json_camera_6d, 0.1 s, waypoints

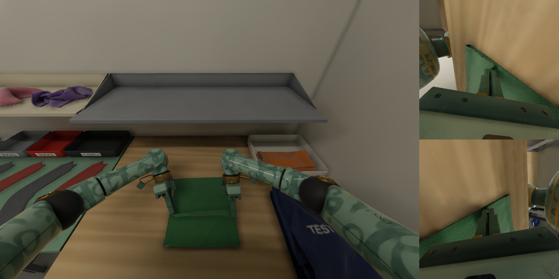R 94 291 554, 5 100 -1, -1 -1 -100, 3. L -151 282 561, 28 96 -1, -2 1 100, 3. Base. Head 0 40. Camera 610, 0 -77 -64
{"right": {"position": [0.094, 0.291, 0.554], "rotation": [0.999, -0.054, -0.009, -0.010, -0.010, -1.000], "gripper": 0.003}, "left": {"position": [-0.151, 0.282, 0.561], "rotation": [-0.959, 0.283, -0.021, -0.018, 0.011, 1.000], "gripper": 0.003}, "base": [0.000, 0.000, 0.000], "head": [-0.001, 0.699]}

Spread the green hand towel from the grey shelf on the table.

{"right": {"position": [0.094, 0.282, 0.567], "rotation": [0.999, -0.053, -0.005, -0.006, -0.026, -1.000], "gripper": 0.000}, "left": {"position": [-0.152, 0.276, 0.568], "rotation": [-0.959, 0.283, -0.026, -0.018, 0.029, 0.999], "gripper": 0.000}, "base": [0.000, 0.001, 0.001], "head": [-0.004, 0.700]}
